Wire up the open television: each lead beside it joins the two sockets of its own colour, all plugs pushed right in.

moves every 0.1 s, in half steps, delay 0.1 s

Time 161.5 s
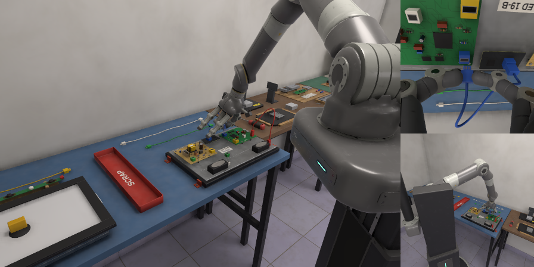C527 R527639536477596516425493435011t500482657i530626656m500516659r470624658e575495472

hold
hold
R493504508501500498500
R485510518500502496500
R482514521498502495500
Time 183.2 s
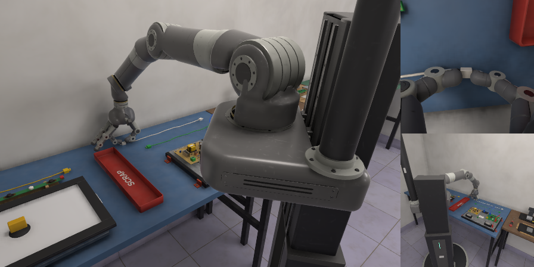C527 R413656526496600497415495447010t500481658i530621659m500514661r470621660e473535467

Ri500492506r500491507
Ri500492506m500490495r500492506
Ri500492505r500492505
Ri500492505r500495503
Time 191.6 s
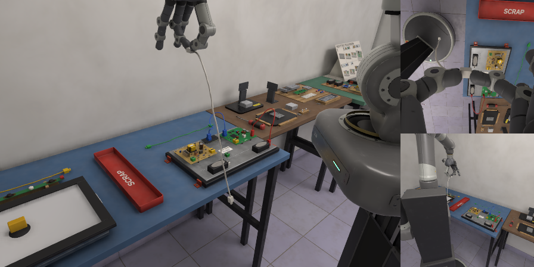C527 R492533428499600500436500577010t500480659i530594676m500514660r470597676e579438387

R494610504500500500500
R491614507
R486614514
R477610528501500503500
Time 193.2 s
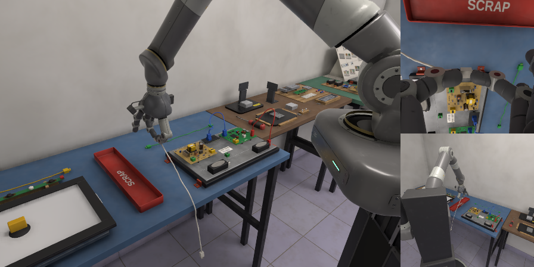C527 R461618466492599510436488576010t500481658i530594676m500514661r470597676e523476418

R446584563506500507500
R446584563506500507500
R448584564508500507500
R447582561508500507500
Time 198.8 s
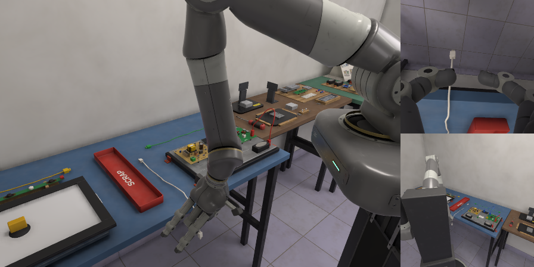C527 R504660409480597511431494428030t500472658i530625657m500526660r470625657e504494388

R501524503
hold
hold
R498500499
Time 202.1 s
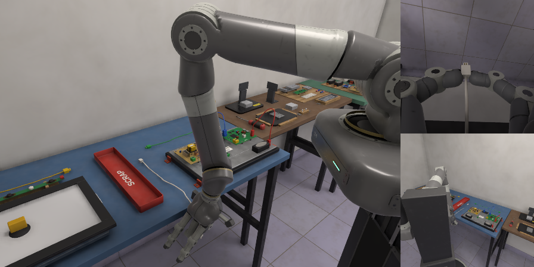C527 R502684421483598507433494426007t500482657i530617663m500512659r470617663e499519404

Ri500508494r500509493
Ri500514488m500469478r500514488
Ri500513489r500512490
Ri500507494r500507494
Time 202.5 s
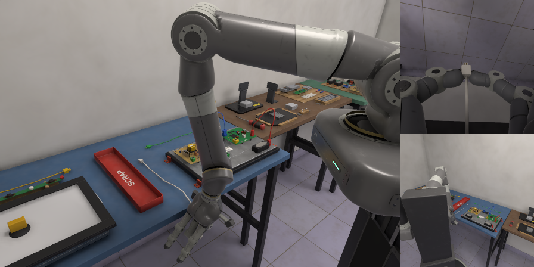C527 R502684421483598507433494426007t500483657i530619662m500513659r470619662e499519404

Ri500506494
Ri500505496
hold
hold
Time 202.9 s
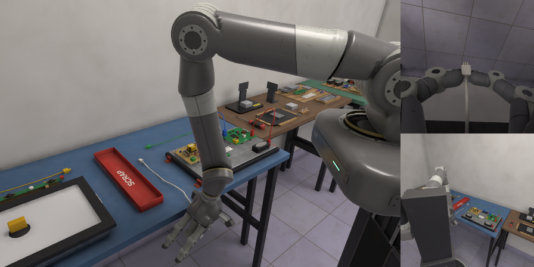C527 R502684421483598507433494426007t500482657i530626656m500512659r470626656e499519404

hold
hold
R505468493505502498500
R509432488510504497500
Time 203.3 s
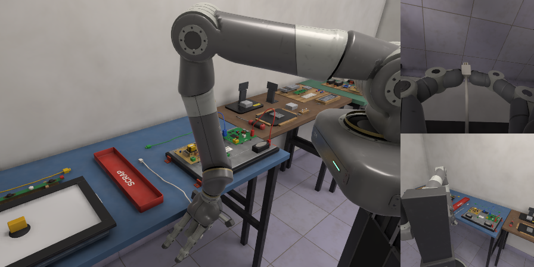C527 R502683421484598507433494426007t500482657i530626656m500512659r470626656e499519404

R507400486508506496500
R509382488503506493500
R505380493496502488500
R501386496490500486500
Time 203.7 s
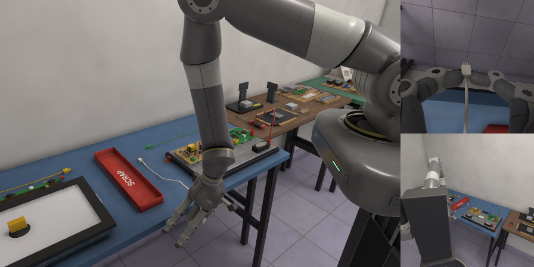C527 R504660418488599511430500428007t500482657i530626656m500512659r470626656e503498394

R497384503488504487500
R497380509488512487500
R494374515488522487500
R490370520487536489500e618412550
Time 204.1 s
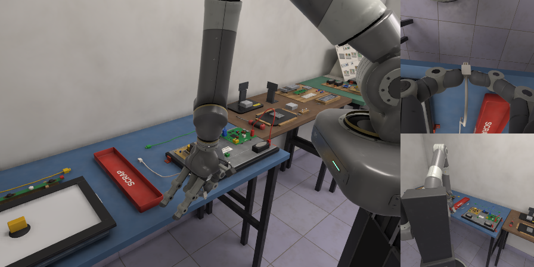C527 R504634418497600504426500433007t500482657i530626656m500512659r470626656e522472407

R486368525489548489500e605424516
R481368527493558491500e589434490
R480368531495566490500e576446475
R480368531495568490500
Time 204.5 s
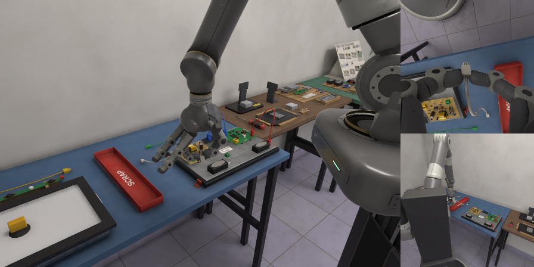C527 R501606424504600498406503465007t500482657i530626656m500512659r470626656e546454410

R481368534498568489500
R481368534498568489500
R486370537500572487500
R498374546501576485500
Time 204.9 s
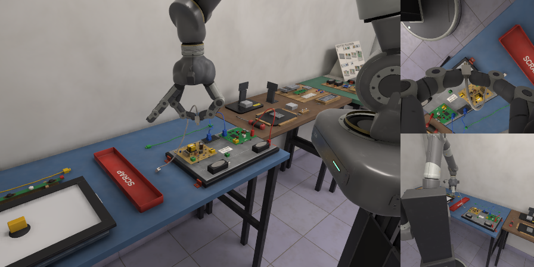C527 R498577431508599493402509517007t500482657i530626656m500512659r470626656e558445402

R522386555502580484500
R553410569503584482500
R582438578505584481500
R600464580505578481500
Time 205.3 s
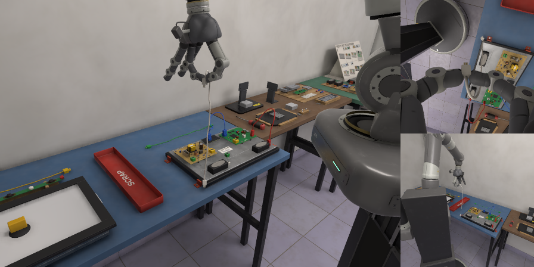C527 R506554444514598488431518570007t500482657i530626656m500512659r470626656e566442399

R609484579507570481500
R612492578507566481500
R612494578507566481500
R614494579510566480500
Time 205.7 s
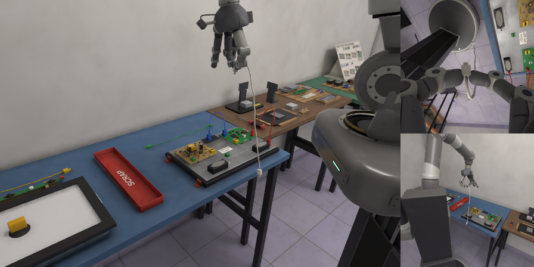C527 R530551460519597483480521596007t500482657i530626656m500512659r470626656e571441400

R614494579510564478500
R612492576510564478500
R612494576512564479500
R612498578513562477500
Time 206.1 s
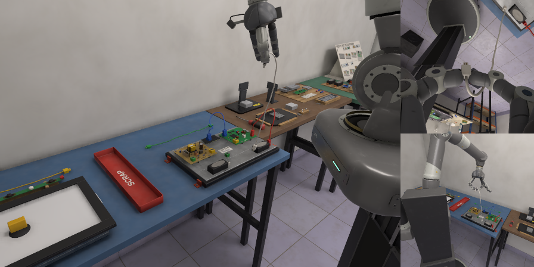C527 R555549476524595479532513594007t500482657i530626656m500512659r470626656e571442406

R608512577513560477500
R591542577512554479500
R567574568511544483500e473542578
R530606552508524490500
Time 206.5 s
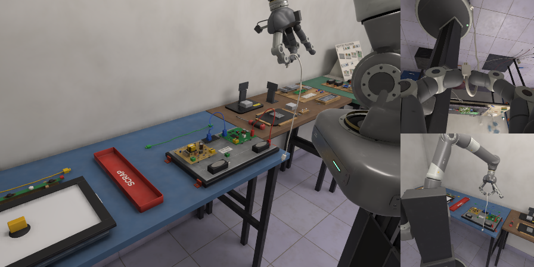C527 R577555493528592475570498571007t500482657i530626656m500512659r470626656e567448419

R498624540506508496500
R473628537
R460622545
R451616556
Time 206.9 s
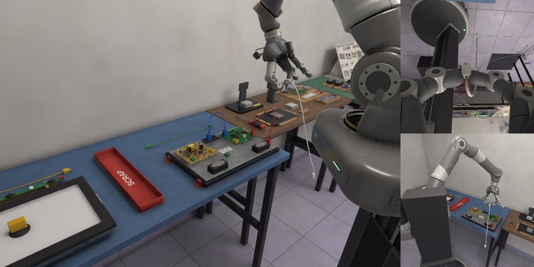C527 R576581502530592474575494566007t500482657i530626656m500512659r470626656e560460436

R446610565502500501500
R441604568
R436602570
R437600572
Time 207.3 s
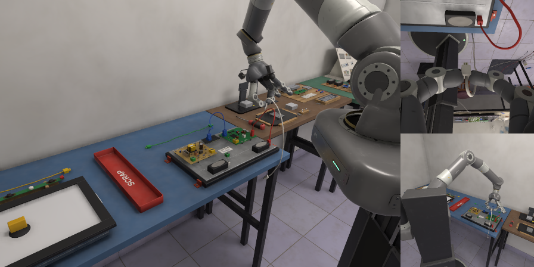C527 R565604516530592473576494565007t500482657i530626656m500512659r470626656e551482452

R441602568
R446604559
R457600548
R475584527503498503500
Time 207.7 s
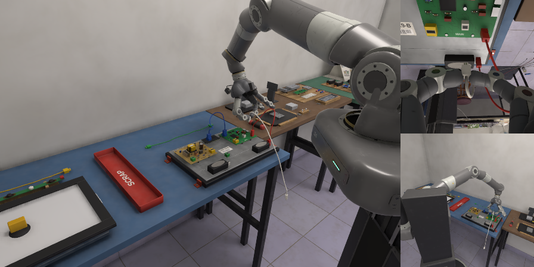C527 R554626531530592474576494565007t500482657i530626656m500512659r470626656e548510464

R488562510
R495532502
R498510499
hold
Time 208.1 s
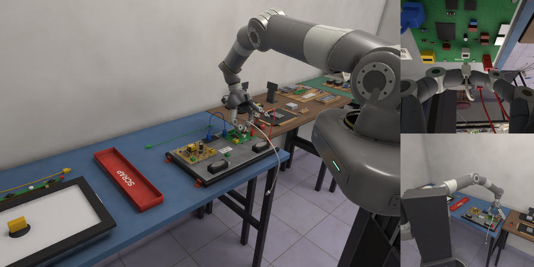C527 R552637533530592474575494565007t500482657i530626656m500512659r470626656e549524467

hold
R498500499
hold
R498500499
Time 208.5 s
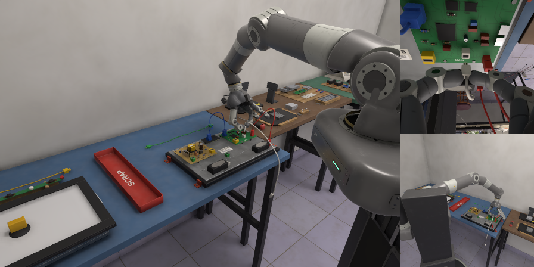C527 R551637533529592475575494566007t500482657i530626656m500512659r470626656e549524467

R498500499
hold
hold
hold
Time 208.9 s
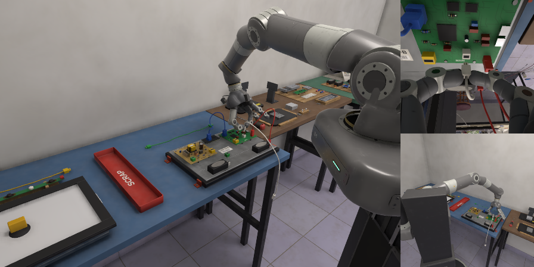C527 R551637533529592475575494566007t500482657i530626656m500512659r470626656e549524467

hold
hold
hold
hold
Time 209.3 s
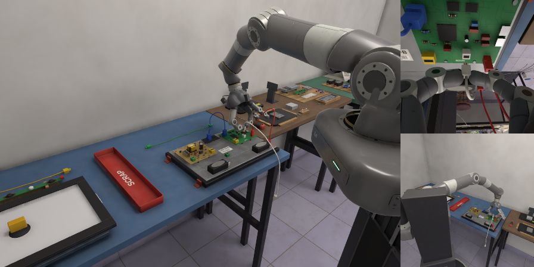C527 R551637533529592475575494566007t500482657i530626656m500512659r470626656e549524467

hold
hold
hold
hold
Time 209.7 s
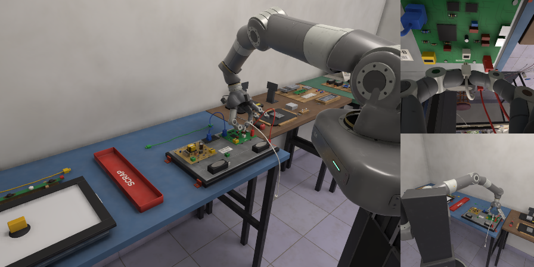C527 R551637533529592475575494566007t500482657i530626656m500512659r470626656e549524467

hold
hold
hold
R499510502499502502500
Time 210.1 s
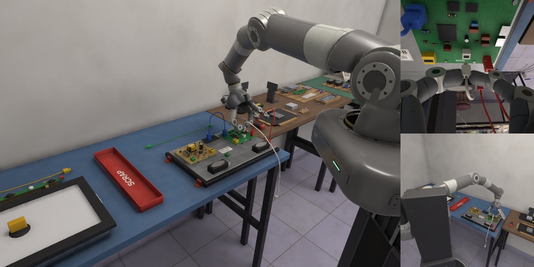C527 R551637533529592475575494566007t500482657i530626656m500512659r470626656e549524467

R499518504497502501500
R501518503
R505514498
R507508494
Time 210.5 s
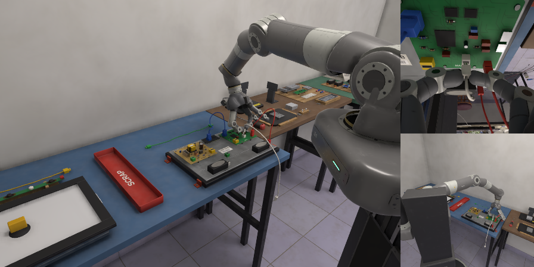C527 R551641534529592474576495565007t500482657i530626656m500512659r470626656e550528468

R505506493
R501506496
R501508498
R498508499
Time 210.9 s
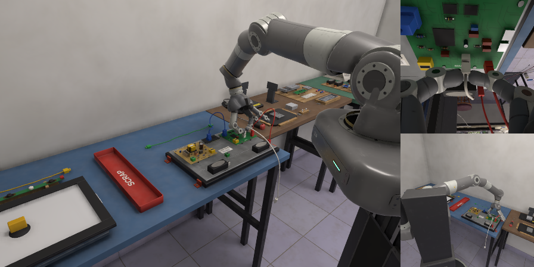C527 R552642533528592474576495565006t500482658i530626656m500512660r470626656e550527468

R498508499
R499508502
R499510502
hold
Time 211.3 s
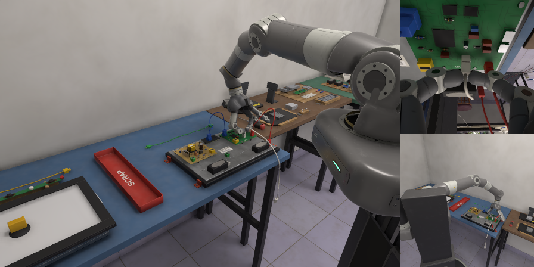C527 R552642533528592474576495565006t500482658i530626656m500512660r470626656e550528468

R498512499
R498514499
hold
R500514500
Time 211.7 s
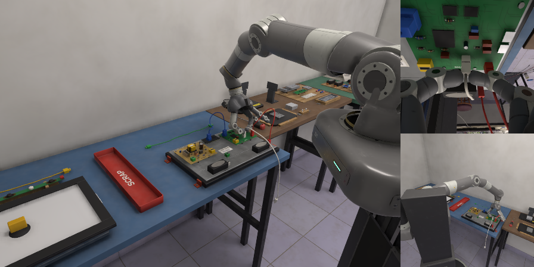C527 R552642533528592474576495565006t500482658i530626656m500512660r470626656e550528468

hold
R500514500500500500500
hold
hold
R498518499
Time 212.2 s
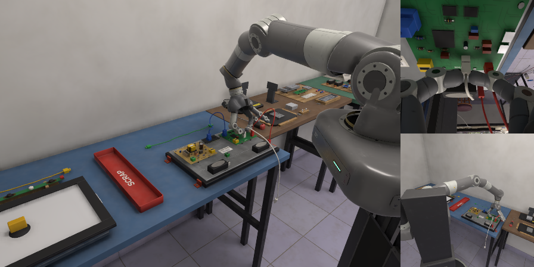C527 R552642533528592474576495565006t500482658i530626656m500512660r470626656e550528468

R498520499
R499522497
R501524498
hold
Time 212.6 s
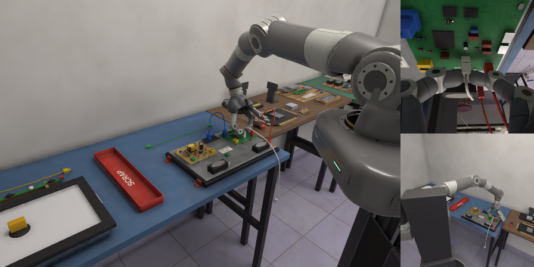C527 R552642533528592474576495565006t500483657i530626656m500512659r470626656e550529468

hold
R501518498t500510494m500483490
R501512498t500501500i500501500m500499500
R499510497t500498500m500501500
R499508497t500497500m500503500
R500506500t500495501m500504501
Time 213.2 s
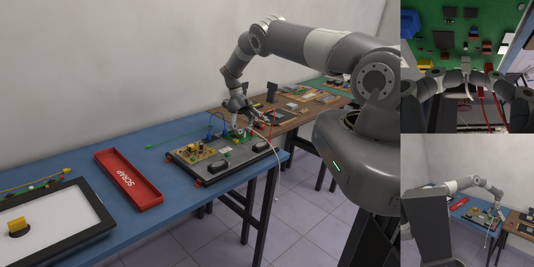C527 R552643533528592474576495565007t500482657i530626656m500513659r470626656e550528468

R500502500t500491500m500510501
R500496500t500489501i500499501m500513501r500499501
R498490499t500494500m500509500
R497480501m500504500
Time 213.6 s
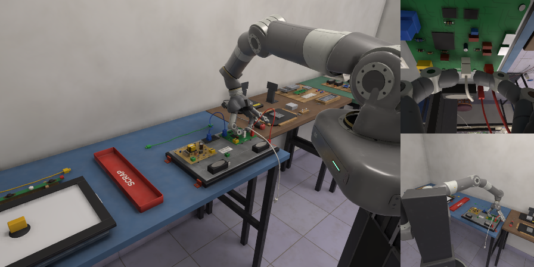C527 R552643533528592474576495565023t500475657i530626656m500521660r470626656e550529468

R497470503t500501500
R496462505
R495460502
R495460502
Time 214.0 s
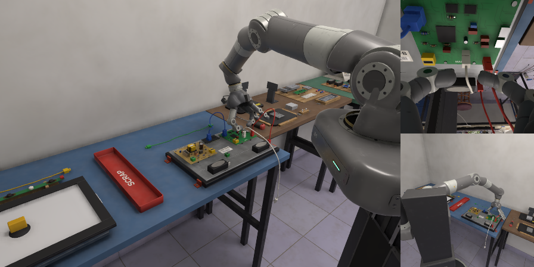C527 R551637534528592474576495565030t500472657i530625657m500525660r470625656e549524467

R497466503e508478501
R499482504e507492503
R499494502
hold
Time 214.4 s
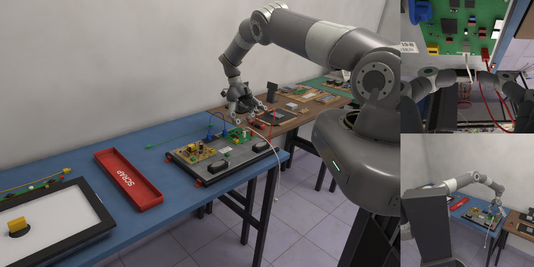C527 R550630535528592474576495565029t500473657i530625657m500525660r470625656e550520467

hold
hold
hold
R503500499
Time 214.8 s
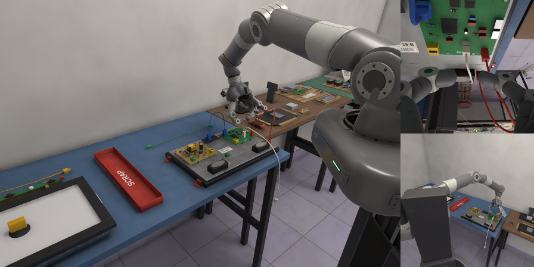C527 R550630534528592474576495565029t500473657i530625657m500525660r470625656e550520467

R503500499
R502500501
hold
hold
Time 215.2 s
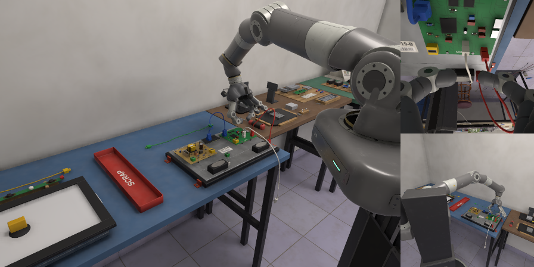C527 R551630535528592474576495565029t500473657i530625657m500525660r470625656e550520467

hold
R503478497495480509500
R504452495489454517500
R507426492487432523500
R509418486485418529500
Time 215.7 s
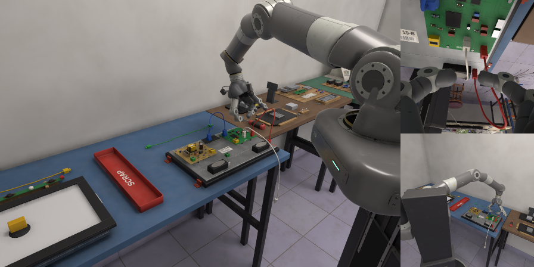C527 R551625534527593475564502577029t500473657i530625657m500525660r470625657e551514466

R517426478485412529500
R526442469486408527500
R538464456486408527500
R547482443488408526500
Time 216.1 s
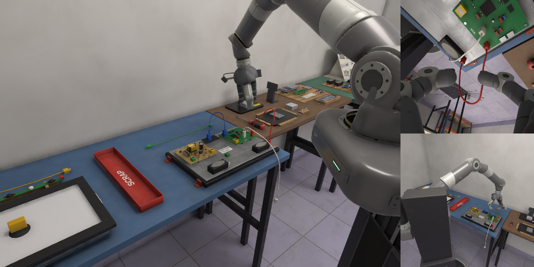C527 R555610530521596482500519598029t500473657i530625657m500525660r470625657e559490461

R557498434489406524500e576424473
R561506429490406522500e583434473
R563510428492406521500
R561510427495406519500
